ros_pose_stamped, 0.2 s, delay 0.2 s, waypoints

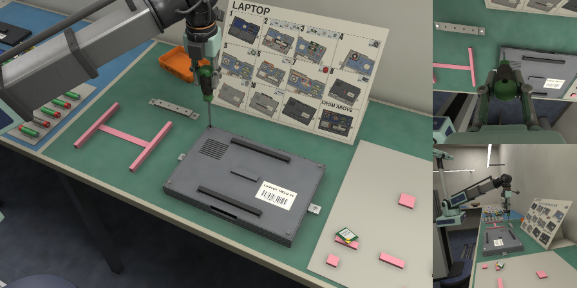R 596 -438 202, 0 0 -100, 14 -99 0, 31. Base. Camera -59 -847 820, 58 35 -74, 46 -88 -6
pose: {position: {x: 0.5964, y: -0.4382, z: 0.2024}, orientation: {x: 0.998, y: 0.069, z: 0.000, w: 0.002}}
gripper: {position: 0.0309}
base: {forward: 0.0000, left: 0.0000, turn_left: 0.000}

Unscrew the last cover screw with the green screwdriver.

pose: {position: {x: 0.5993, y: -0.4386, z: 0.2014}, orientation: {x: 0.925, y: 0.379, z: 0.001, w: 0.002}}
gripper: {position: 0.0217}
base: {forward: 0.0000, left: -0.0005, turn_left: 0.000}
